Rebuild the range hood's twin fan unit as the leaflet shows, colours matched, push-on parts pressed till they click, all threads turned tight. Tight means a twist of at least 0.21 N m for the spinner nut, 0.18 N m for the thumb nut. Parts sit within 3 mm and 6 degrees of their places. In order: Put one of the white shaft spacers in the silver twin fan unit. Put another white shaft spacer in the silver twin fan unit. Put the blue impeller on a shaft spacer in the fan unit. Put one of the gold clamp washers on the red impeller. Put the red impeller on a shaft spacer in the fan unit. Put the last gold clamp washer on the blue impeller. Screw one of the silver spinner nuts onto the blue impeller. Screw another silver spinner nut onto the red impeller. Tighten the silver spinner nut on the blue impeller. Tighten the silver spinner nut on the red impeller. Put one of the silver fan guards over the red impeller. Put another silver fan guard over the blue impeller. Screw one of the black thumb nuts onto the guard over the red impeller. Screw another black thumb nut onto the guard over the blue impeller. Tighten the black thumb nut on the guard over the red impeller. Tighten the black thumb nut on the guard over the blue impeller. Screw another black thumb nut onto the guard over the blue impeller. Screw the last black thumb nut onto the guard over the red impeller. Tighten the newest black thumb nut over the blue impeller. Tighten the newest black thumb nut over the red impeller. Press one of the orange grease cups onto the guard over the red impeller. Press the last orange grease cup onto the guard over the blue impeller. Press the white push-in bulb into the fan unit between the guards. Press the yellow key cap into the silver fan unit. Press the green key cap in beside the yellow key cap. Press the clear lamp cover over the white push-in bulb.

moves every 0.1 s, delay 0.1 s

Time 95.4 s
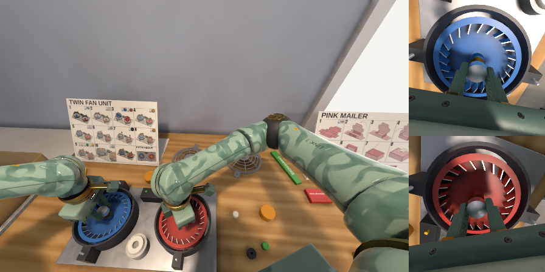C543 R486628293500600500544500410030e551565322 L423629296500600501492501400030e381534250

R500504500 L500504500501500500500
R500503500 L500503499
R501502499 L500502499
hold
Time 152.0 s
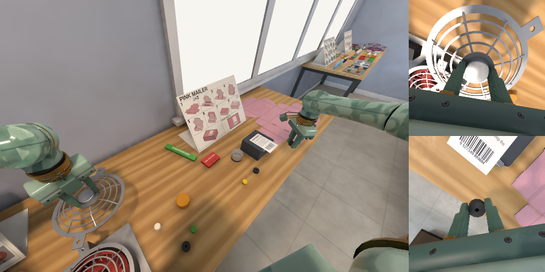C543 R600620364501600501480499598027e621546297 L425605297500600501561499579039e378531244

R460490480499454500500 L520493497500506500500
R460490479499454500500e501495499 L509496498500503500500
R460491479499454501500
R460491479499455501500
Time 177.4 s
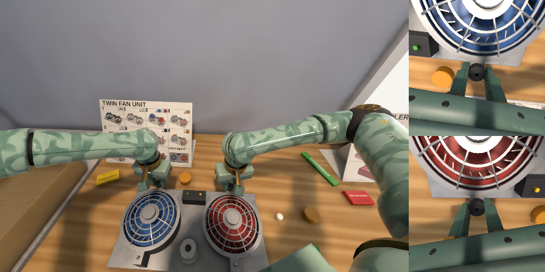C543 R527627317500600501400500494025e597554316 L463628319501600501404501529027e411542277

R500500499500560500500 L501499500500559500500
R500500499500560500500 L501499500500559500500
R500500499500561500500 L501499500500560500500
R500500499500560500500 L501499500500559500500
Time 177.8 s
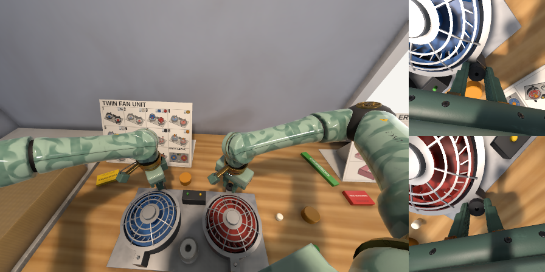C543 R527627317500600501432499574025e596553316 L463628319501600501461500592027e409547276

R500500499500560500500 L501499499500559500500
R500500499500561500500 L502499499500560500500e499508498
R500500499500561501500 L502499499500560500500
R500500500500561501500 L502499499500560500500
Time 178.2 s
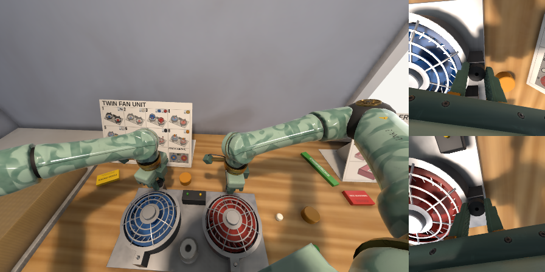C543 R527627317500600501515499599025e596552317 L463628320501600501546499589027e408552275

R500500500500560500500 L501499499500559500500
R500500500500560501500 L501499498500559500500
R500500500500560501500 L501499498500559500500
R500500500500560500500 L501499498500559500500
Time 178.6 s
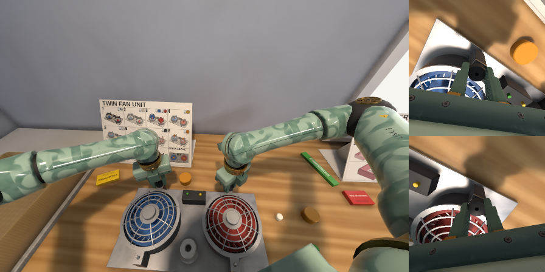C543 R527627317500600501586499551025e595551317 L463628320501600501598499522027e408557274

R500500500500560500500 L501499498500560500500
R500500500501560500500 L500499498500560500500e499506498
R500500500501560500500 L500499498500559500500
R500500500501557500500 L500499498500555500500
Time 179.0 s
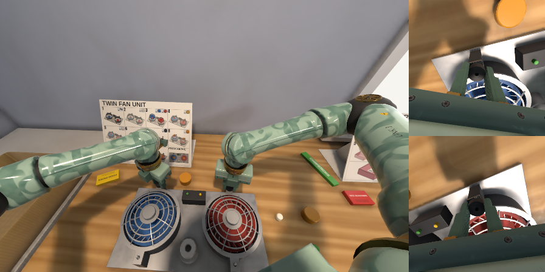C543 R526627317500600501594500465025e595549317 L463628320501600501579499439027e407561273

R500500500501535500500 L500499498500535500500
R500500500501513500500
L499499499500502500500
hold
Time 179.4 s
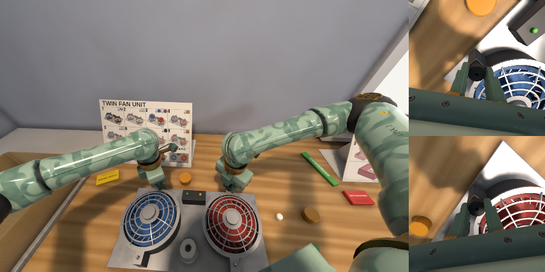C543 R526627317500600501571501429025e594548318 L464628320501600501547500412027e407563272

hold
R500500500501500500510 L499499499500500500510
L499499499500500500508
hold
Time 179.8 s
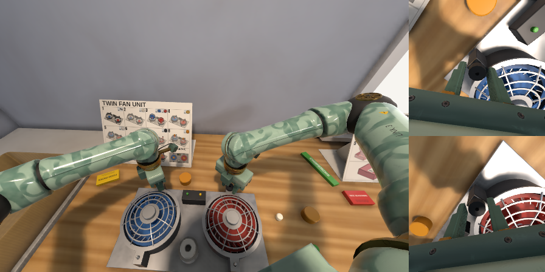C543 R526627317500600501570501429035e595549318 L463628320501600501547500412035e407563272

L501499499
R500499499500496500500 L501499499500496500500
R500499499500477500500 L501500499500477500500
R500500500500456500500 L500500499500457500500
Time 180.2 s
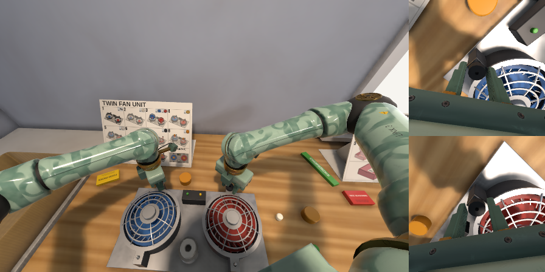C543 R526627317500600501580501439035e595549318 L464628320501600501558500419035e407563272

R500500500500446500500 L500500499500447500500
R500500499500444500500 L500499500500445500500
R500499499500444500500e501500500 L500499500500445500500
R500499500500444500500 L500499500500445500500
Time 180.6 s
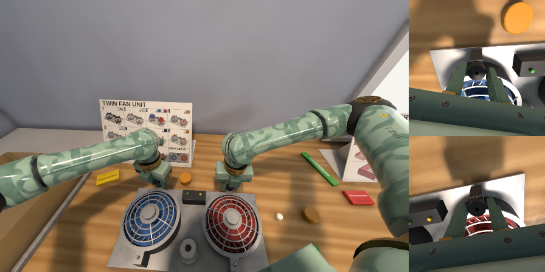C543 R526627317500600502599500516035e595550317 L463628320501600501599499485035e407559273

R500499500500444500500 L500500499500445500500
R501500499500445500500 L501500499500446500500
R501500499500445499500 L501499499500446500500
R500500500500444499500 L500499499500445500500
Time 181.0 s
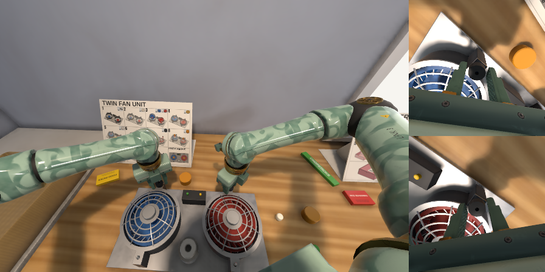C543 R527627317500600501564499577035e596550317 L464628319501600501585498552035e407556274

R499499500500444500500 L499499500500445500500
R500499500500445500500 L500500500500446500500e503487503
R501500499500445500500 L500499500500446500500
R500500499500444500500 L500499499500446500500
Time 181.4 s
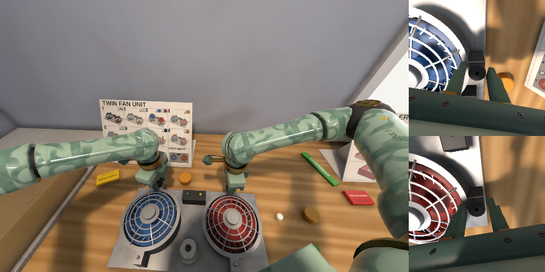C543 R527627317500600501487499599035e596552317 L463628319501600501521499598035e408552275

R500500500501444500500 L500500499500445499500
R500499500501444500500 L500499500500445499500
R500499499500445500500 L500499500499446500500
R500500499500445500500 L501499499499446500500
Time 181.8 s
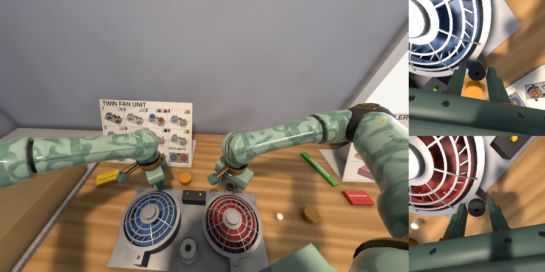C543 R527627317500600501413499549035e596554316 L463628319501600501436500577035e409546277

R500500500500445500500 L500499500500446500500
R500500500500444500500 L500500500500446500500e505485503
R500500500500444500500e501500500 L500500499500445500500
R501499500500444500500 L500499499500445500500
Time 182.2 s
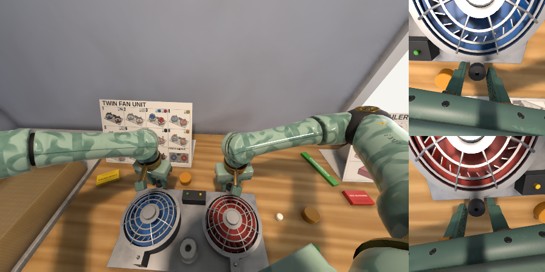C543 R527627317500600501402500479035e597555316 L463628319501600501401501517035e411542278

R500499500500444500500 L500498500500445500500
R500500499500444500500 L500499499500445500500
R500499499500444500500 L500500500500445500500
R500499499500449500465 L500500500500450500465
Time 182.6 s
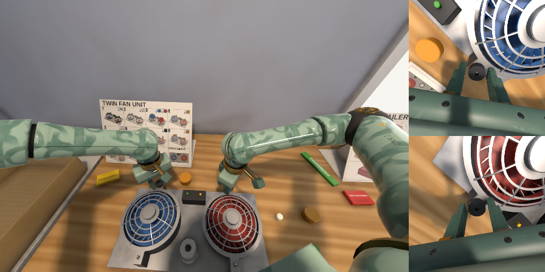C543 R527627317500600501458501409035e597556315 L463628319501600501427501432035e415535279

R500500500500467500500 L500499499500468500500
R500500500
hold
R500500500500504501500 L500499499500504500500
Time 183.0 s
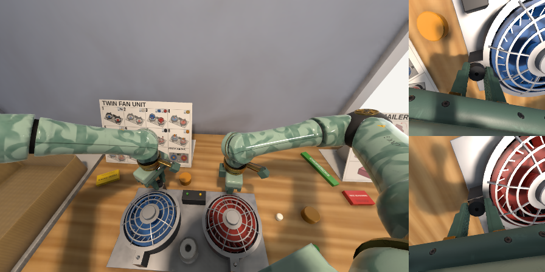C543 R527627317501600501486501401026e597557315 L463628319501600501449501414025e416533279

R500500500500523501500 L500499499500522500500
R500500500500544500500 L500499499500543500500
R500500500500554500500 L500499499500553500500
R500500500500556500500 L500499500500555500500
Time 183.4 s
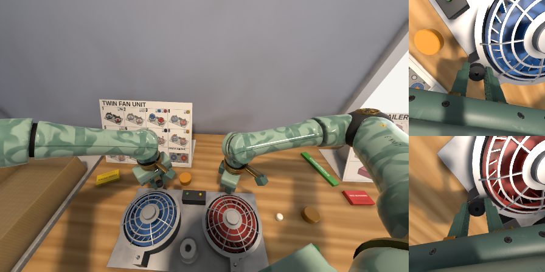C543 R527627317500600501438501421026e597556315 L463628319501600501413501451025e414537279

R500500500500556500500 L500499500500555499500e493511497
R500500500500556500500 L500499500500555500500
R500500500500556500500 L501499500500555500500
R500500500500555500500 L501499500500554500500
